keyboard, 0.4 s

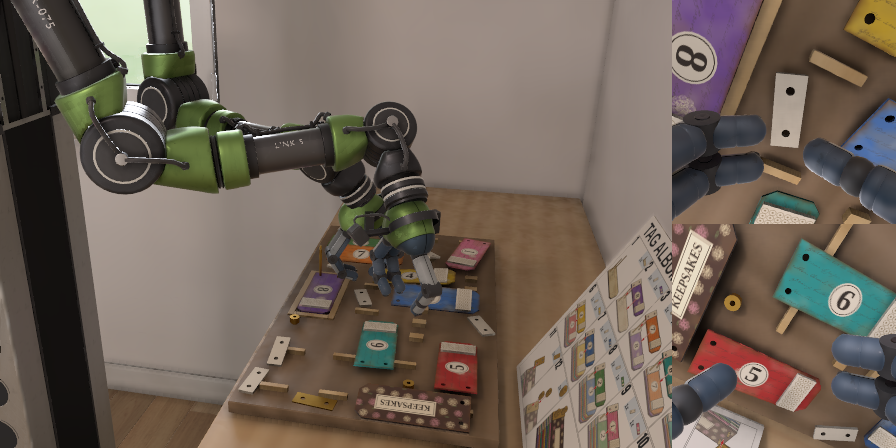R 101 452 837, 0 100 0, -41 0 91, 50, tips 0 -34 131, 12 33 132, -12 33 132. L 52 519 1053, -2 100 -1, 99 2 15, 20, tips 0 19 130, 12 -18 130, -12 -18 130. Base. Camera 583, 0 37 93, 100 -1 0

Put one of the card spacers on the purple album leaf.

L> f13 s5 l2 x1
